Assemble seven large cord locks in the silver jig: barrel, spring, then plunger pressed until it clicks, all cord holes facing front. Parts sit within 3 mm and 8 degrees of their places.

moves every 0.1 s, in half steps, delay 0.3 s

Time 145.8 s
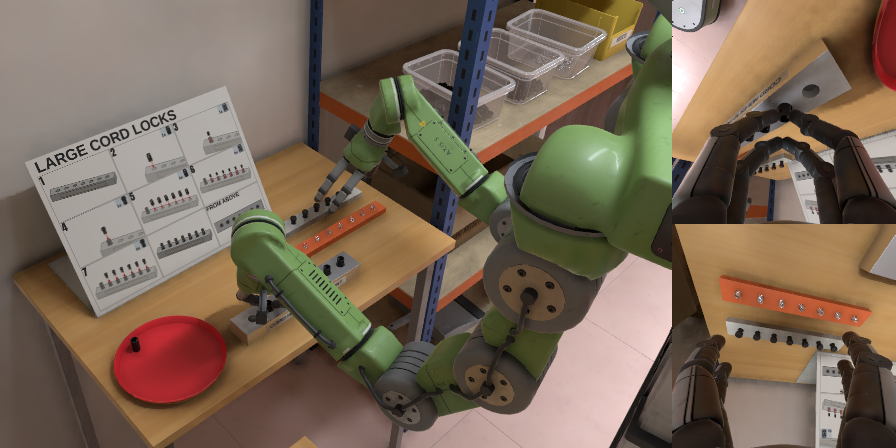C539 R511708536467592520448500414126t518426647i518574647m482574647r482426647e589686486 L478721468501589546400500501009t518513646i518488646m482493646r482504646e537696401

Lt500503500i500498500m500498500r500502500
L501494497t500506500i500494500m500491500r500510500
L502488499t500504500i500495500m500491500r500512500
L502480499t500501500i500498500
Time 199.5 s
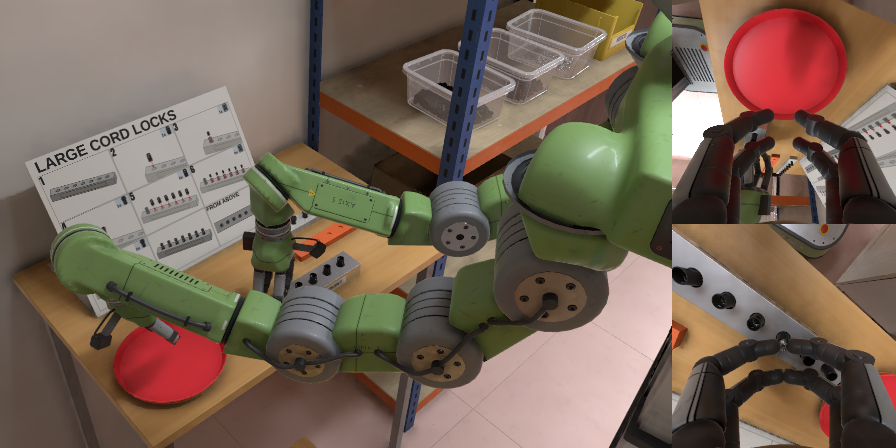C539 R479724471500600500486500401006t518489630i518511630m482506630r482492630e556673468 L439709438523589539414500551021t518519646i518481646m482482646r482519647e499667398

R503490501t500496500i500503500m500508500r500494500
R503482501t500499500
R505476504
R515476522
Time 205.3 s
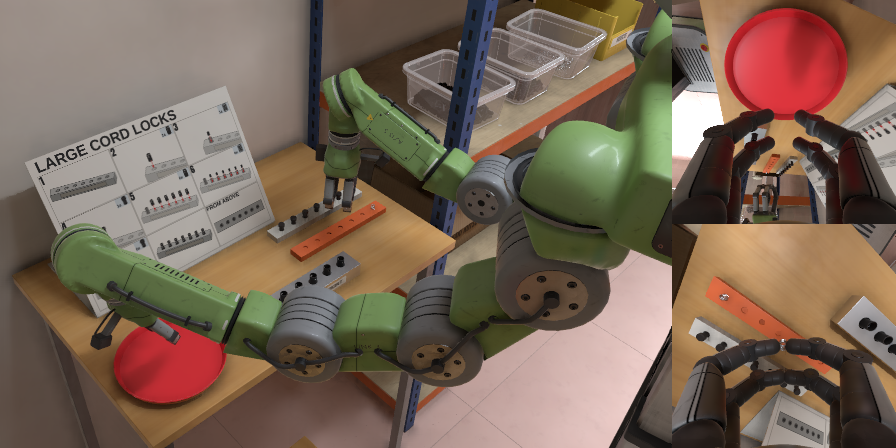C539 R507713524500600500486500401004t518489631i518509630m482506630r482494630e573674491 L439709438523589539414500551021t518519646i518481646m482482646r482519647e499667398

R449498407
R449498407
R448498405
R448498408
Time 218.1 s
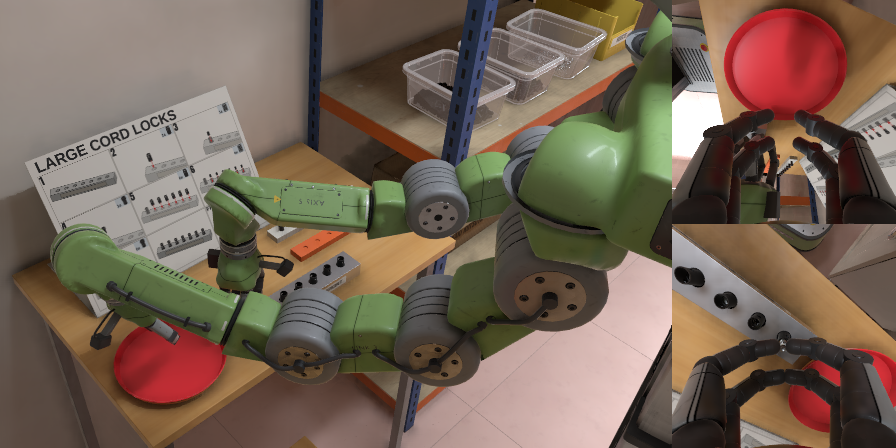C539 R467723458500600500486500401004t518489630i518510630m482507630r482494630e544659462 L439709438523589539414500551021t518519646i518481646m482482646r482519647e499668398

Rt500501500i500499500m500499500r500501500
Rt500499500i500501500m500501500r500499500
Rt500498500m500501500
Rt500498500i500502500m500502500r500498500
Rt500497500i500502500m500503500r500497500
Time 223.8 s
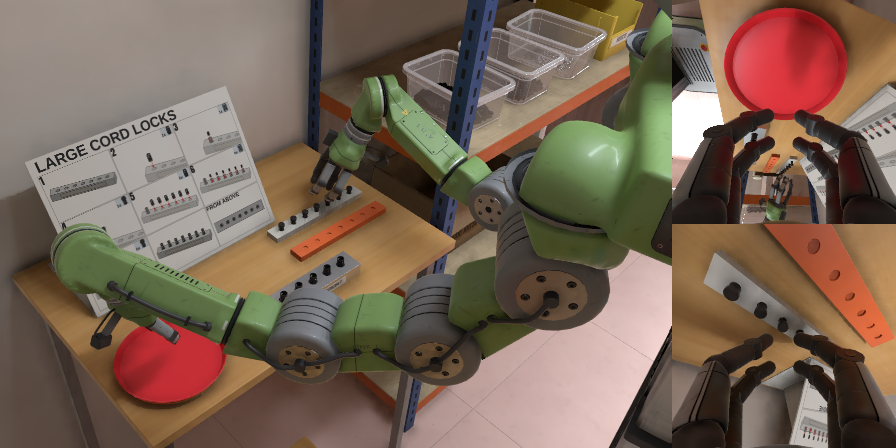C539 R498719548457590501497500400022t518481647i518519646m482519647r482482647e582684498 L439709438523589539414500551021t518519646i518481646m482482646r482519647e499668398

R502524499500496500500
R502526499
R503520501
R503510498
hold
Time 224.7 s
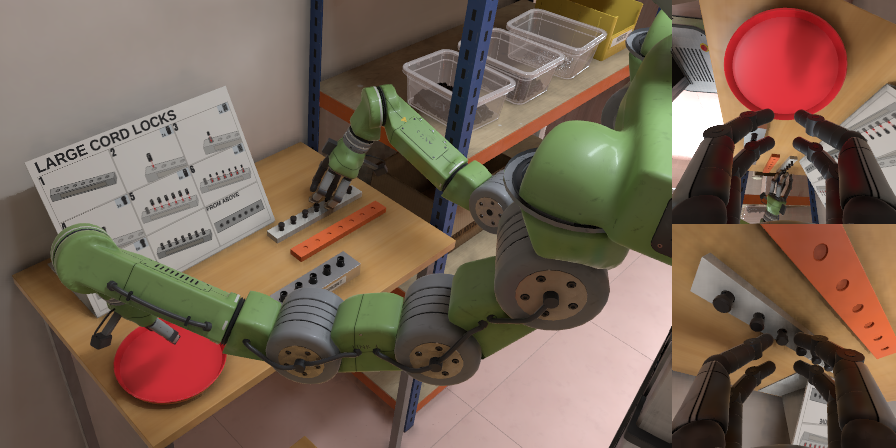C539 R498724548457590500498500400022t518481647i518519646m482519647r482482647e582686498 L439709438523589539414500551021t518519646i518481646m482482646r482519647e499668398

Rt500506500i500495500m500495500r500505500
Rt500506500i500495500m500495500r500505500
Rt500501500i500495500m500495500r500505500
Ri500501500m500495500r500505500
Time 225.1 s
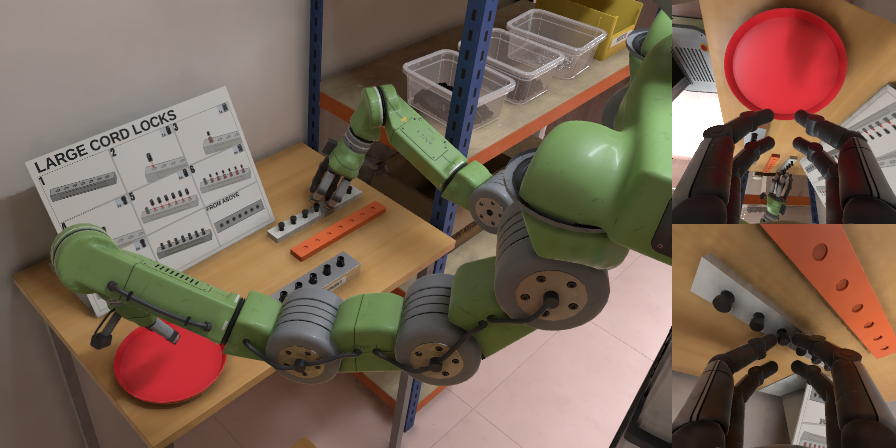C539 R498724548457590500498500400014t518486647i518516646m482515647r482485647e582686498 L439709438523589539414500551021t518519646i518481646m482482646r482519647e499668398

Rt500500499i500501499m500495500r500505500
Rm500495500r500505500
Rt500505498i500495498m500496498r500504498
Rt500511496i500485495m500488494r500512494
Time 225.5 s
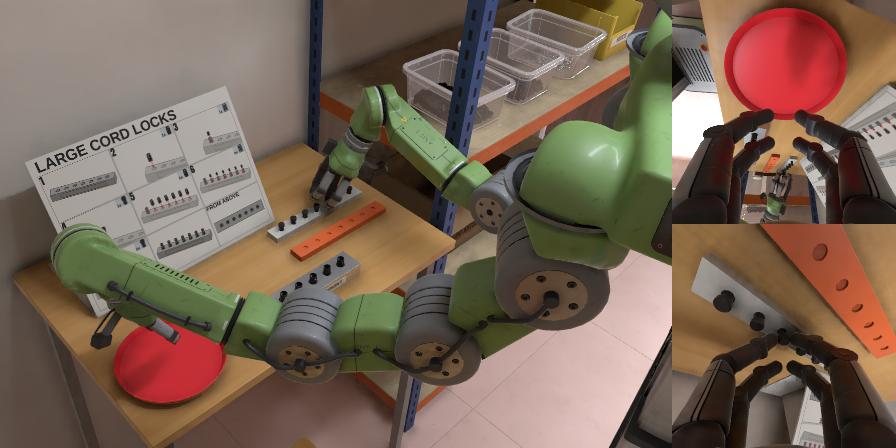C539 R498724548457590500498500400013t518487647i518515647m482510647r482491647e582686498 L439709438523589539414500551021t518519646i518481646m482482646r482519647e499668398

Rt500516493i500476490m500480489r500520489
Rt500518491i500475488m500478487r500522487
hold
R502492499i500477489m500479488
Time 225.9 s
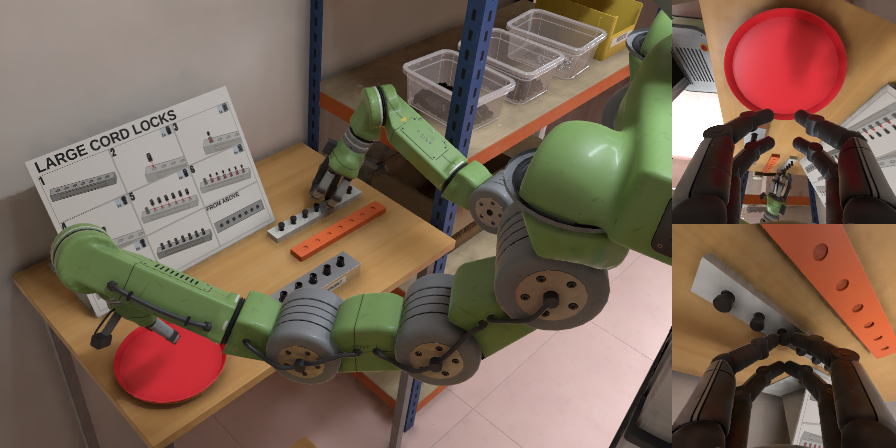C539 R498724548457590500498500400009t518488647i518514646m482506646r482494646e582686498 L439709438523589539414500551021t518519646i518481646m482482646r482519647e499668398

R502482499
R500462496
R500444491
R493434472500502500500
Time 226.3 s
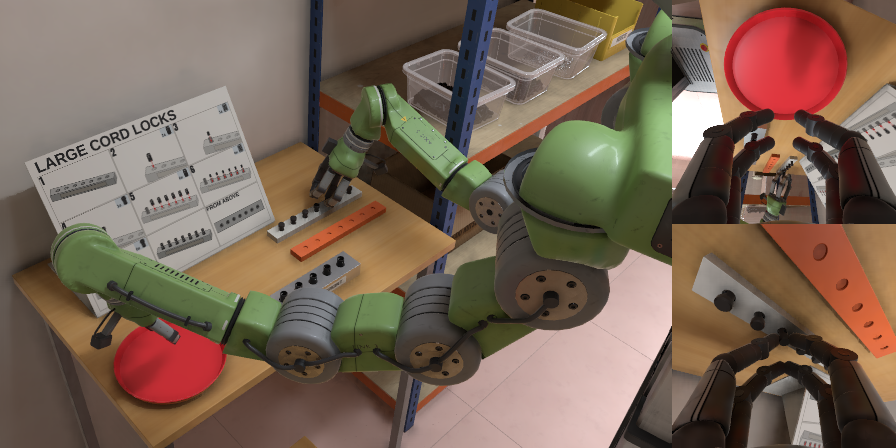C539 R498724548457590500498500400008t518489646i518513646m482505645r482495645e582686498 L439709438523589539414500551021t518519646i518481646m482482646r482519647e499668398

R480438440500504500500
R471456413500506500500
R466478400500508500500
R465492393500510500500
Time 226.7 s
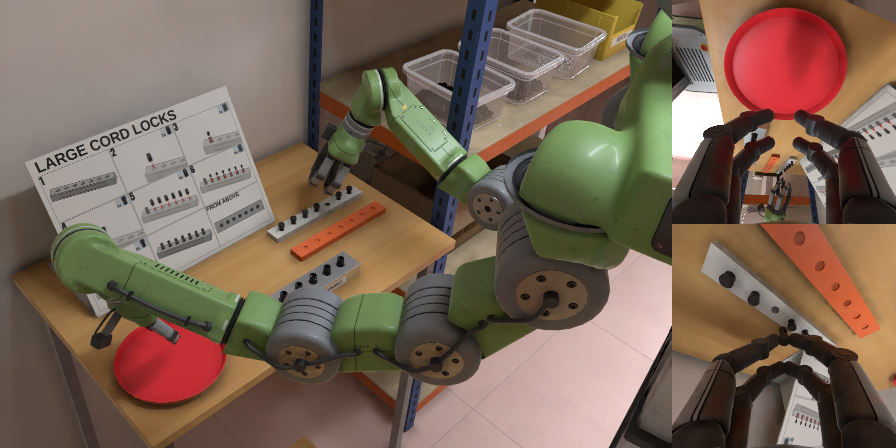C539 R497712544456590501497500400008t518489646i518513646m482505645r482495645e581684498 L439709438523589539414500551021t518519646i518481646m482482646r482519647e499668398

R464498392500508500500
R465500393500508500500
R465500393498508501500
R465500393498508501500
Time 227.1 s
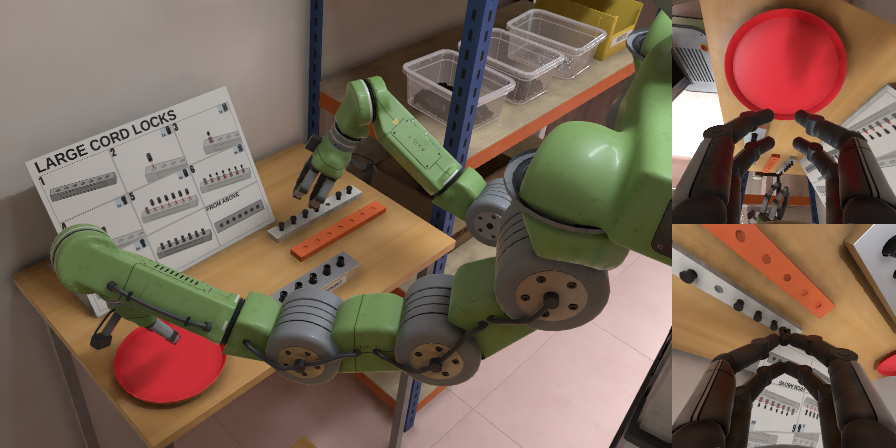C539 R490708523457590504491501400008t518489646i518513646m482505645r482495645e579685489 L439709438523589539414500551021t518519646i518481646m482482646r482519647e499668398

R465500393498508501500
R465498393500508500500
R465498393500508500500
R465498393498508501500
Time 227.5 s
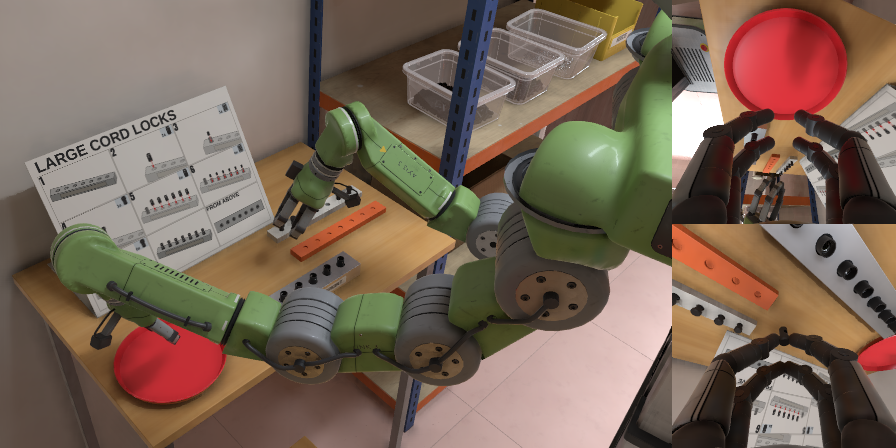C539 R482708500457590507485500401008t518489646i518513646m482505645r482495645e577686479 L439709438523589539414500551021t518519646i518481646m482482646r482519647e499668398

R466498395498508501500
R466498400500508500500
R469496405500508500500
R477504423498506501500
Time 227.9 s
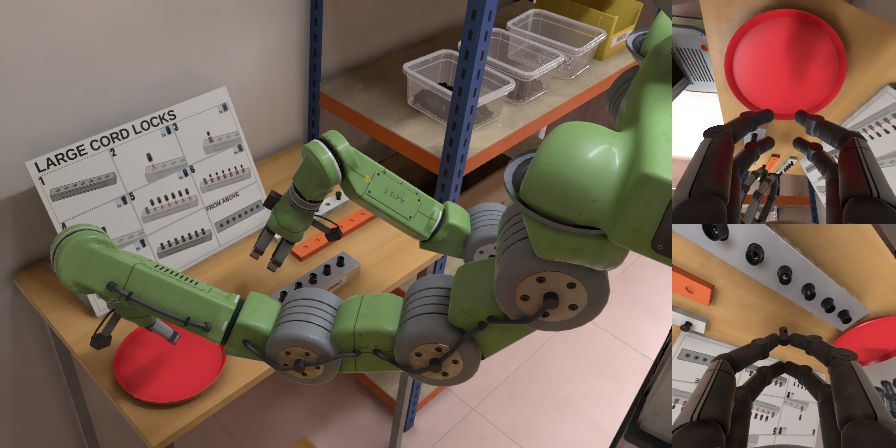C539 R474708478458590509479500402008t518489646i518513646m482505645r482495645e572685470 L439709438523589539414500551021t518519646i518481646m482482646r482519647e499668398

R487514452
R495518480
R502510495499500503500
hold
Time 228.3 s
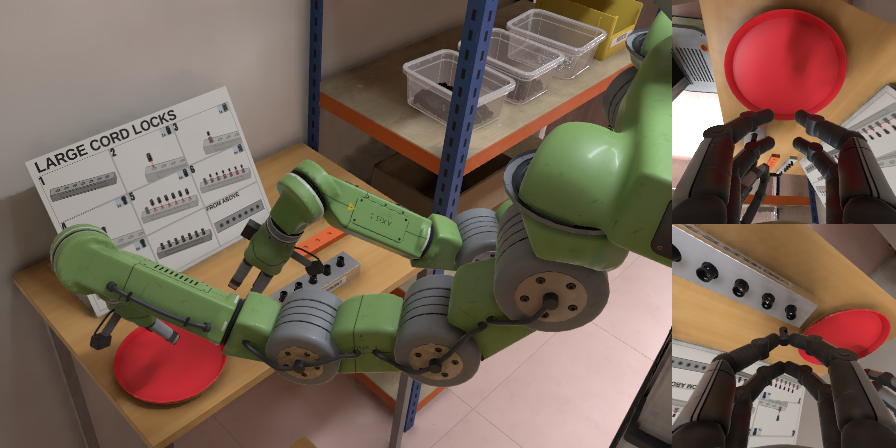C539 R468709460459590512474500404008t518489646i518513646m482505645r482495645e566681461 L439709438523589539414500551021t518519646i518481646m482482646r482519647e499668398

hold
R503498501500500500500
hold
hold
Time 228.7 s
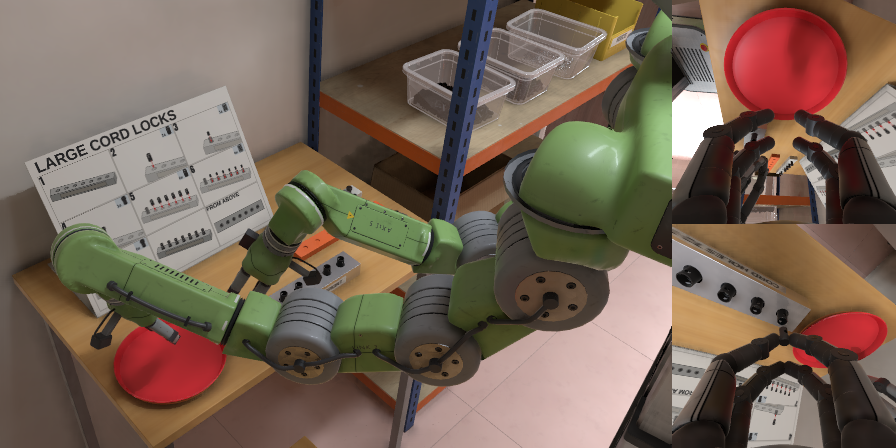C539 R468711458458590511473500404008t518489646i518513646m482505645r482495645e566682460 L439709438523589539414500551021t518519646i518481646m482482646r482519647e499668398

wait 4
R504498502
hold
hold
hold
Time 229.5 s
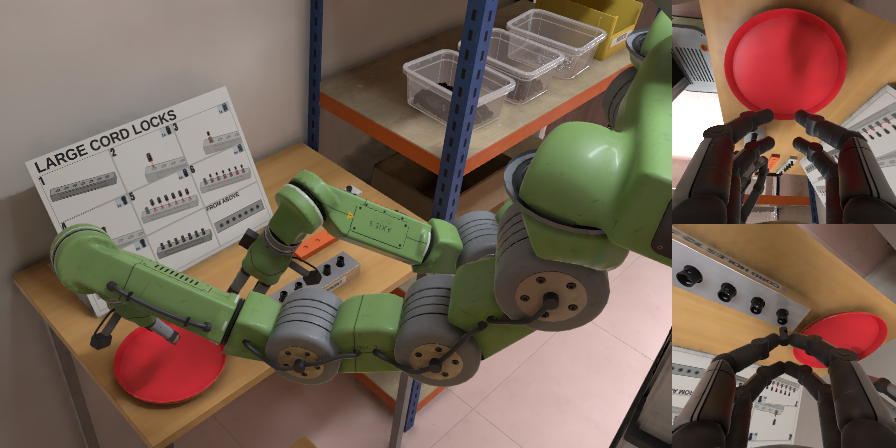C539 R468711458458590511473500404008t518489646i518513646m482505645r482495645e566682460 L439709438523589539414500551021t518519646i518481646m482482646r482519647e499668398

R503508501500496500500
R504518500500492500500
R505524502
R503518501
R503510501
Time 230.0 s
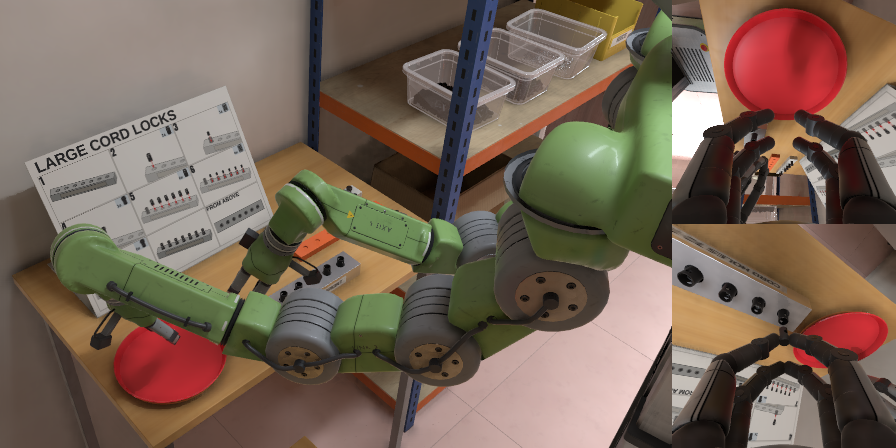C539 R468712459458590511474500403008t518489646i518513646m482505645r482495645e566682460 L439709438523589539414500551021t518519646i518481646m482482646r482519647e499668398

hold
hold
hold
R503492501
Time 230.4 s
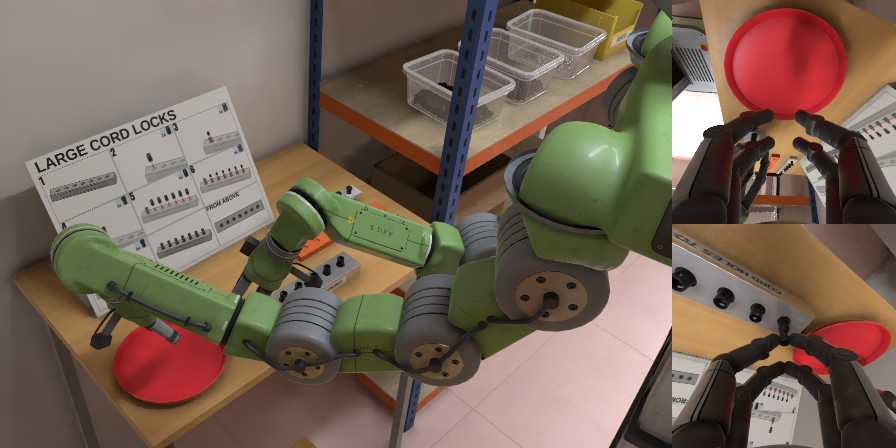C539 R468715459458590510477500403008t518489646i518513646m482505645r482495645e568683461 L439709438523589539414500551021t518519646i518481646m482482646r482519647e499668398

R503480501
R503474501
R502476499
R503486501
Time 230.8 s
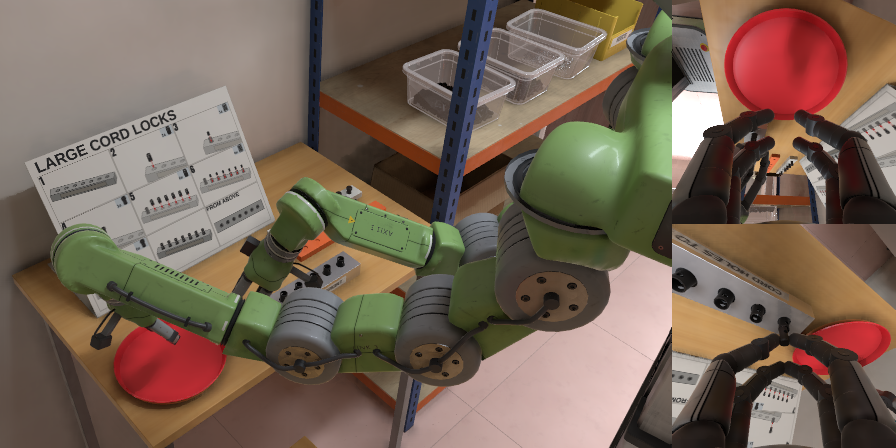C539 R468715459458590510477500403008t518489646i518513646m482505645r482495645e568683461 L439709438523589539414500551021t518519646i518481646m482482646r482519647e499668398

R503494501
hold
hold
R502510499
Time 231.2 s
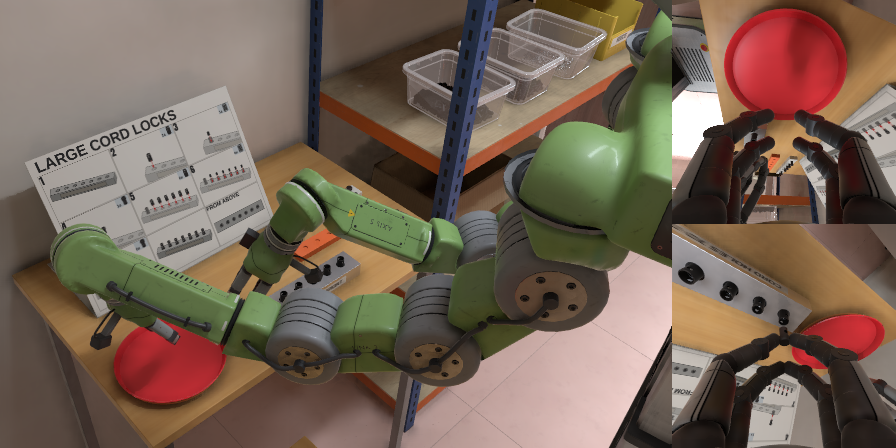C539 R468711459458590510477500403008t518489646i518513646m482505645r482495645e567682461 L439709438523589539414500551021t518519646i518481646m482482646r482519647e499668398

R502520499
R502516499
hold
hold
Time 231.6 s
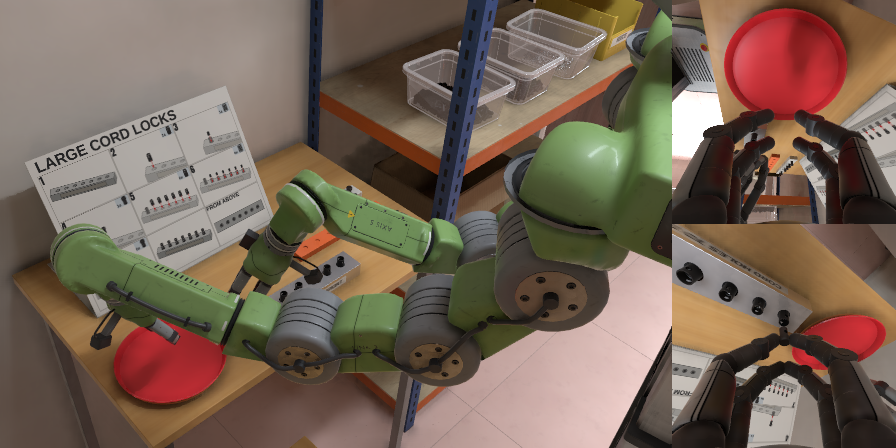C539 R468713459458590510477500403008t518489646i518513646m482505645r482495645e567682461 L439709438523589539414500551021t518519646i518481646m482482646r482519647e499668398

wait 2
R503506501
R503514501
hold
R503502501
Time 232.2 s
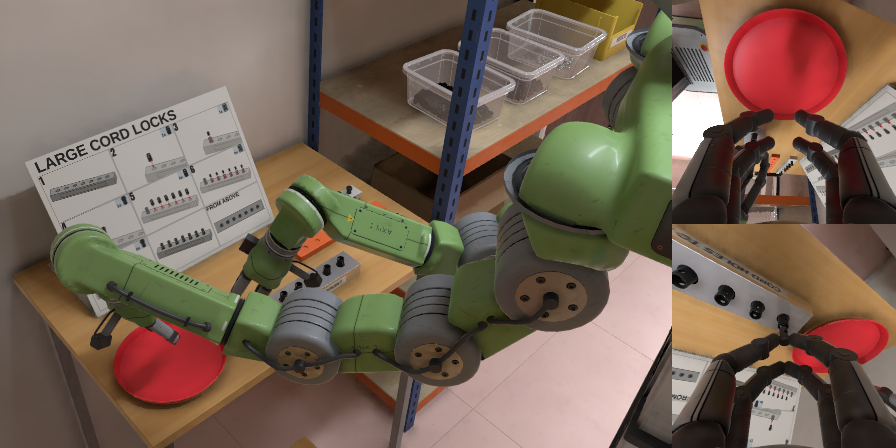C539 R468714459458590510477500403008t518489646i518513646m482505645r482495645e567683461 L439709438523589539414500551021t518519646i518481646m482482646r482519647e499668398

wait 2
R503504501
R503510501
R503512501
R503508501
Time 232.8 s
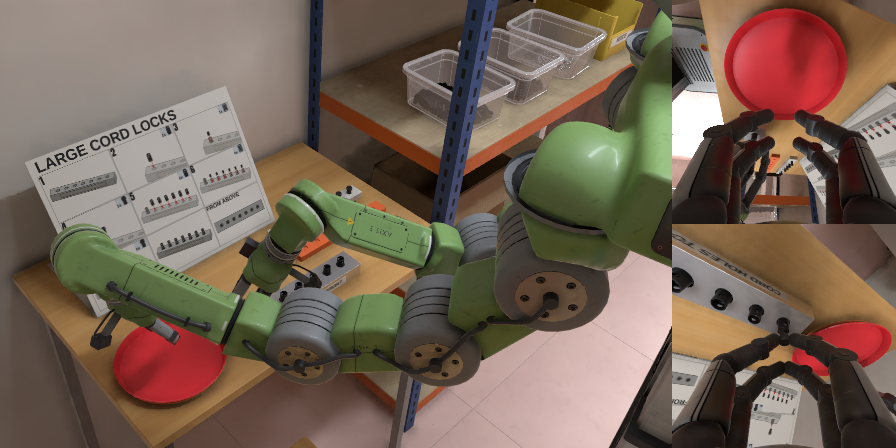C539 R468716458458590510477500403008t518489646i518513646m482505645r482495645e568683461 L439709438523589539414500551021t518519646i518481646m482482646r482519647e499668398

R503506501
hold
R503494501
R504488500
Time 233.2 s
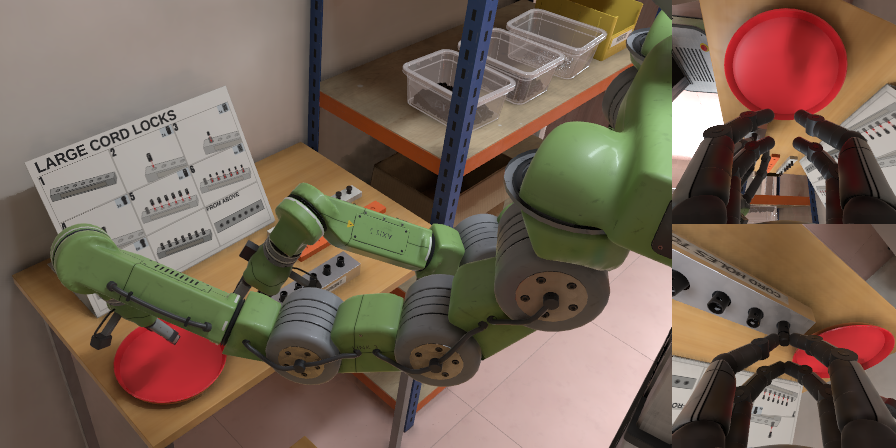C539 R468718459458590510477500403008t518489646i518513646m482505645r482495645e568684461 L439709438523589539414500551021t518519646i518481646m482482646r482519647e499668398

R503488501
hold
R503496501
hold
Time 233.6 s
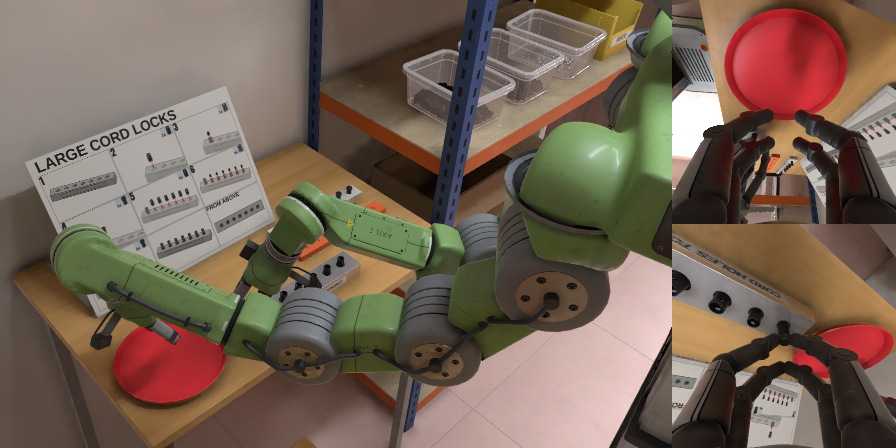C539 R468717459458590510477500403008t518489646i518513646m482505645r482495645e568684461 L439709438523589539414500551021t518519646i518481646m482482646r482519647e499668398

hold
hold
R503502501t500509497i500487495m500489495r500511495
R503506501t500499500i500499500m500499500r500501500
Ri500501500m500501500r500499500
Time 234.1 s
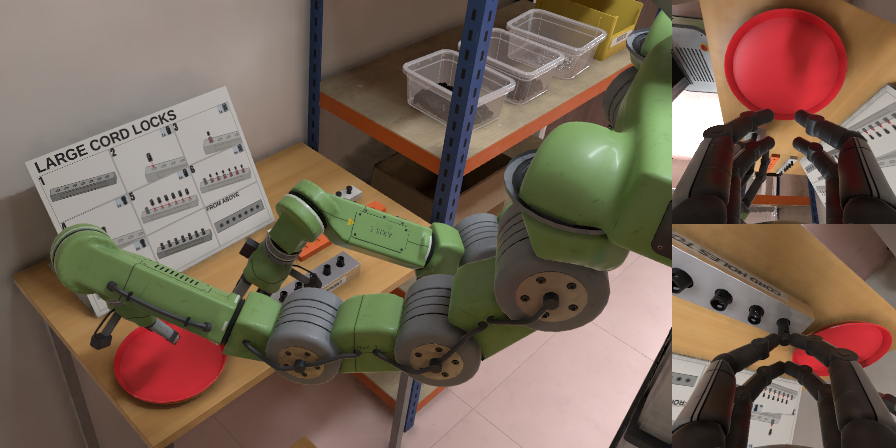C539 R468716459458590510477500403008t518489646i518513646m482505645r482495645e568683461 L439709438523589539414500551021t518519646i518481646m482482646r482519647e499668398

Rt500499500i500502500m500501500r500499500
Rt500499499i500502499m500502499r500498499
Rt500498499i500502499m500502499r500498499
Rt500494499i500506500m500510500r500490500
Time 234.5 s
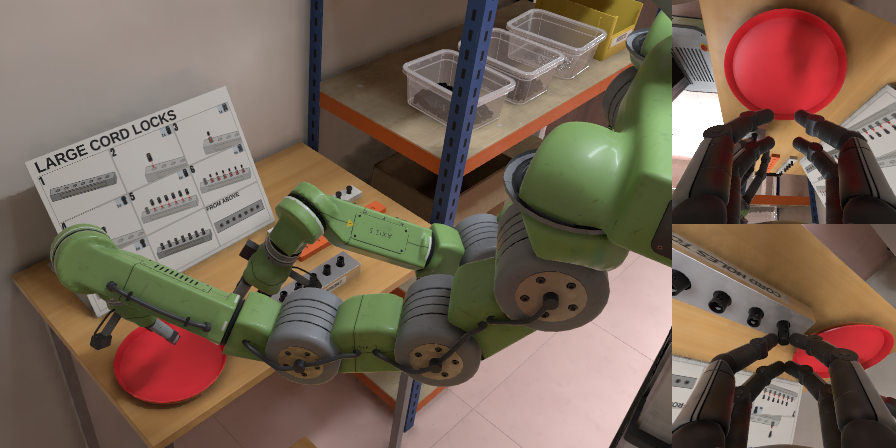C539 R468718459458590510477500403011t518487647i518514646m482507646r482493646e568684461 L439709438523589539414500551021t518519646i518481646m482482646r482519647e499668398

Rt500495500m500510501r500490501
R503496501i500503501r500491501
R503490501i500499501m500504501
R503480501
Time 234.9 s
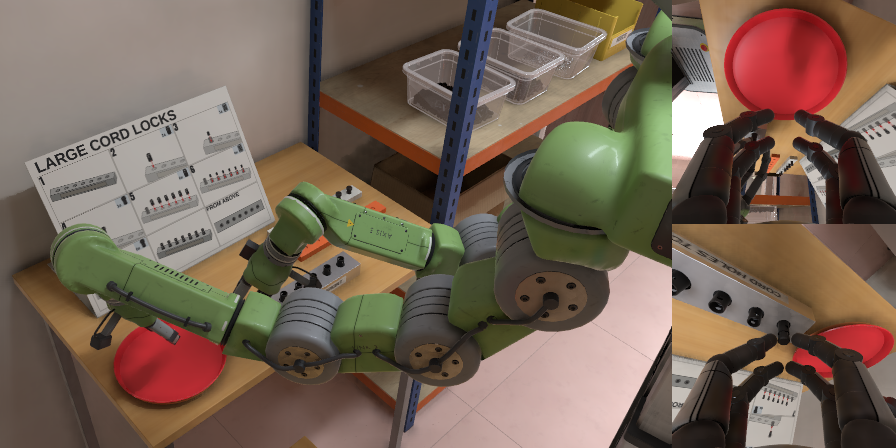C539 R468717459458590510477500403017t518484646i518517646m482510645r482490645e568684461 L439709438523589539414500551021t518519646i518481646m482482646r482519647e499668398

R505472504i500499500
R506474527
R509482557500498500500
R514490589500494500500
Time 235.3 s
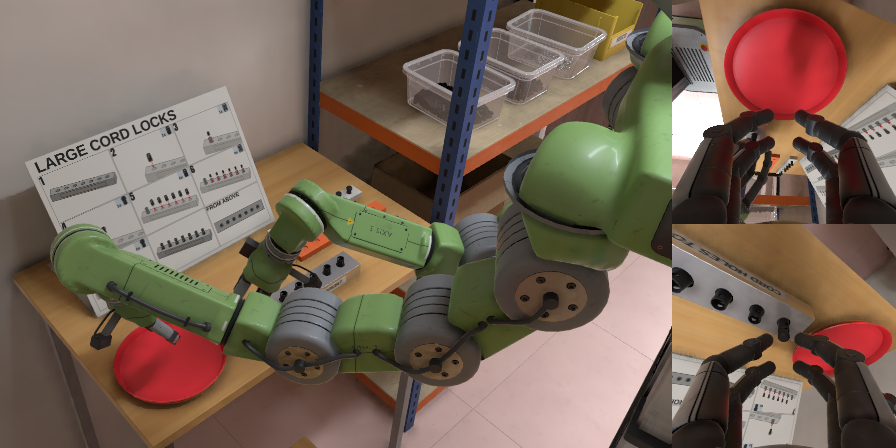C539 R468716459458590510477500403023t518481646i518519647m482518647r482481646e567683461 L439709438523589539414500551021t518519646i518481646m482482646r482519647e499668398

R516496608500492500500
R516498617500492500500
R516498617500492500500
R518498616500492500500
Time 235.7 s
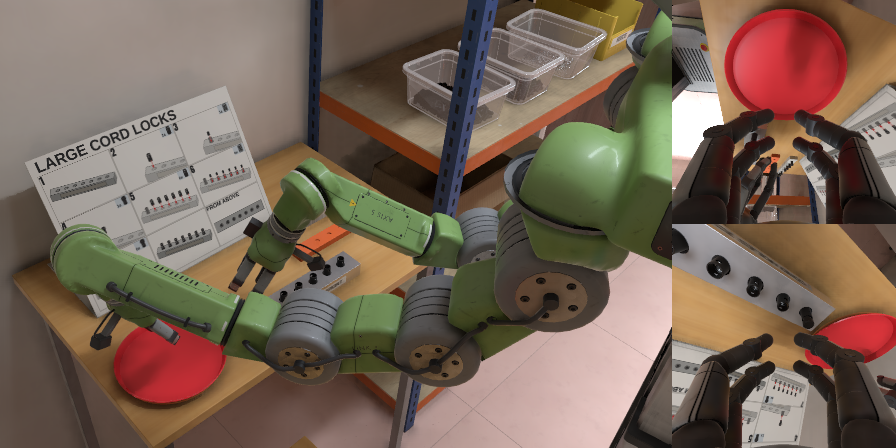C539 R469712469457590509479500402022t518481646i518519647m482518647r482481646e568683465 L439709438523589539414500551021t518519646i518481646m482482646r482519647e499668398

R518498616500494500500
R518500616500494500500
R517502615502492499500
R515510607503494501500
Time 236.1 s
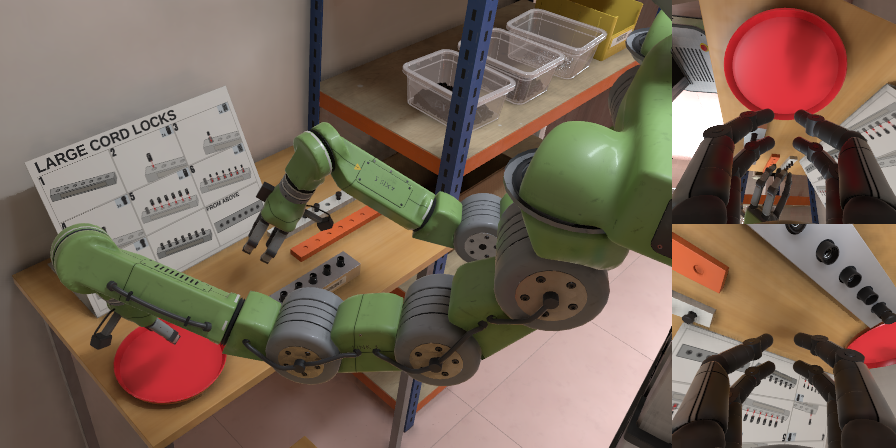C539 R471712493457590506485499401022t518481646i518519647m482518647r482481646e569683476 L439709438523589539414500551021t518519646i518481646m482482646r482519647e499668398

R513520592501494502500
R509530557
R507532524
R505522504
